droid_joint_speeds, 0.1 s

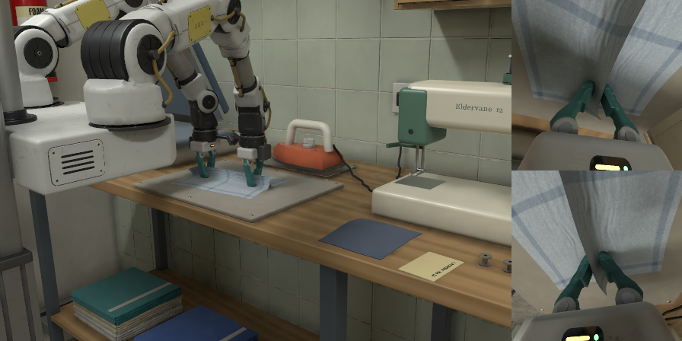R joints -13 67 10 75 -15 40 -68, 516 -8 26, 0 0 -100, 99 13 0, 3. L joints 5 60 11 90 -19 32 -65, 499 150 26, 0 0 -100, -99 -13 0, 5. Torso joints 753. Camera -418 -912 395, 70 67 -25, 69 -73 -3

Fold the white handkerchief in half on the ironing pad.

[0.01, -0.07, 0.00, 0.06, 0.00, 0.00, 0.00, 0.92, 0.01, -0.08, 0.01, 0.07, 0.01, 0.01, 0.00, 1.00, 0.001]
